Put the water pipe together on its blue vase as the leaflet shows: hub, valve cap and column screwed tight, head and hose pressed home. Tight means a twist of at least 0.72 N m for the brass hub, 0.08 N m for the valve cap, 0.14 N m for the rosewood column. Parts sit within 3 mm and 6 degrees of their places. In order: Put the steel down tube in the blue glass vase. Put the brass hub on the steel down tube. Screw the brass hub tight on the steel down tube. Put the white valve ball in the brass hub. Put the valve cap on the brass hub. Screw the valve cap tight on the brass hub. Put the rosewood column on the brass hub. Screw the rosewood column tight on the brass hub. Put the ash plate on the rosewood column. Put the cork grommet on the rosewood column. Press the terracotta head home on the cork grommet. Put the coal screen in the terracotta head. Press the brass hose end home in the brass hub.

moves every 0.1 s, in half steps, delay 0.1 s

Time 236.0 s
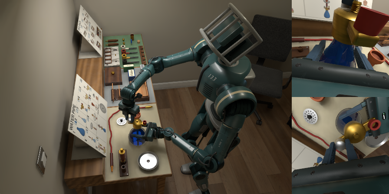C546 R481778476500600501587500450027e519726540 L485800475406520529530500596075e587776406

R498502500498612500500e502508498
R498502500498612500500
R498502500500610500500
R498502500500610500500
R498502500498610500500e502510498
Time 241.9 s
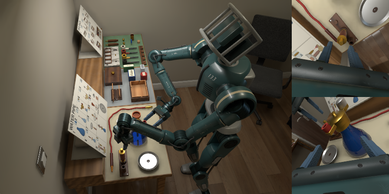C546 R508789478424532444457540581102e520730564 L471780433488599503565510425041e545752425

R479526517525490532500e517530521 L497502495498462489500
R491512507512496516500e509516507 L498502498499482496500
Re503506505
R500500500 L500500500
L500500500500500500500
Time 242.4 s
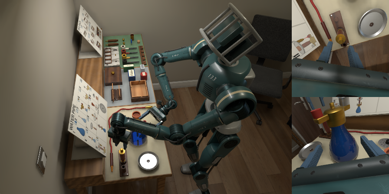C546 R502797482422520441440500580102e524738569 L470781432500600500591500458041e541747428

hold
R498500498
R487504490e504508501 L500508500
R475506480e510520502 L500520500
R462510472e512528498 L500534500
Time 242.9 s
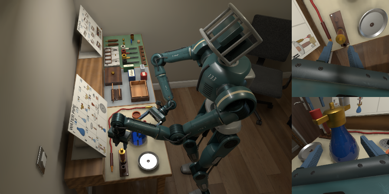C546 R501797481422520441440500580102e524739569 L470781432500600500591500458041e541747428

R453512466e508524487 L500542500500500498500
R453512466 L502542500
R458510469 L500534500
R471508477 L500524500
R484504487 L500512500
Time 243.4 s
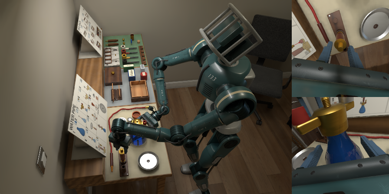C546 R488801472422520441440500580102e526744565 L470792432501600500591499458041e543750429

R492502497
L500500500
R500500500
R500500500500500500460 L500500500500500500460
R500500500500500500460
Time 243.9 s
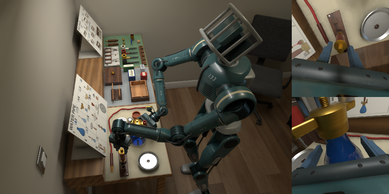C546 R487801471422520441440500580102e525744563 L470793432501600500591499458041e543750429

R500500500500500500460
R500500500500500500460
R500500500500500500460
R500500502500500500490
R500502502500500500490
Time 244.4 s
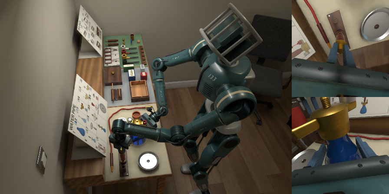C546 R487801471422520441440500580077e525744563 L470793432501600500591499458015e543750429

R500504502502500500490
R500504502502500500490
hold
hold
R500504502500500498500
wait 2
R500506502 L500488500
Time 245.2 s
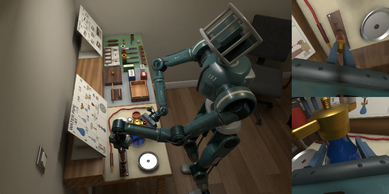C546 R487800471422520441440500580077e525744563 L470793432501600500591499458015e543750429

R500508502 L500474502
R500510500 L505450509498498500500
R500512500 L513434518498494500500
R500514500 L520432527500490500500e498494488
L523438532500488500500e497478443
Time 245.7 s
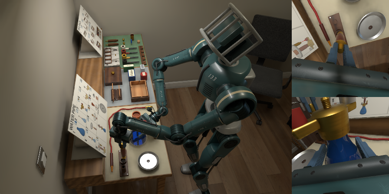C546 R487800471421519441440500580077e526744563 L472781435500600500592499461015e542749429

R500516500 L527440535500488500500e493458416
L536432542500482498500e489438419
R500516500502500498500 L541422549503478496500e486426437
L538416553502472498500e481418456
L534416552500468498500e480416475
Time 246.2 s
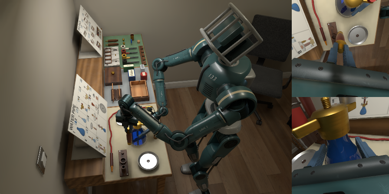C546 R487800471421518441440500580077e526744563 L481761446500600500597500476015e540737413

L532418554500462498500e481422491
L529426557500456500500e481426505
L526446563500452500500e483446520
L522466562500454500500e486464526
L514488549500466500500e491474519
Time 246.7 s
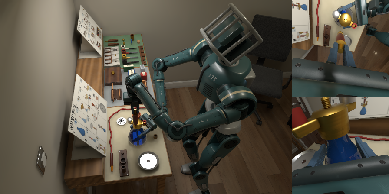C546 R487800471421518441440500580077e526745563 L489743463501600499599500515015e535718411

L507498530500478500500e494480511
L502502512e500490500
L499502504
hold
hold
hold
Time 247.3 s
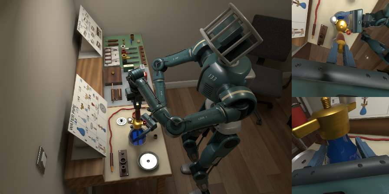C546 R487800471421518441440500580077e526745563 L491742469501600499596500528015e534714414

hold
L496502497
L494502497
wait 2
L498502502
L494506511e500490502
L491510521502500498500e497480508
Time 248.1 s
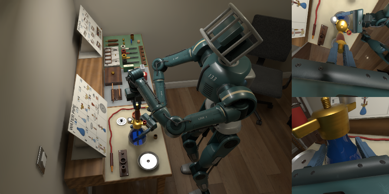C546 R487800471421518441440500580077e526744563 L491742468501600499596500528015e534714414

L490512525e496482512
L490518523502500500500e496484510
L494520515502500500500e500486500
L495518503e500496498
L496516497e501494494
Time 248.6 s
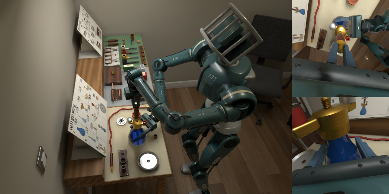C546 R487800471421518441440500580077e526745563 L489746474501600501596499528015e533710416

L498518500e501494496
L498514500
L498510500
hold
L496504501
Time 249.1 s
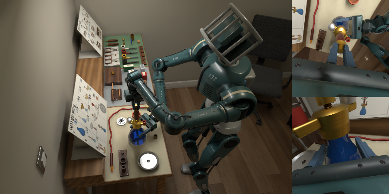C546 R487800471421518441440500580076e526744563 L489749474501600501596499528015e533709415

hold
hold
L496506501500550500500
L496506501502600500500
L496506501502618500500
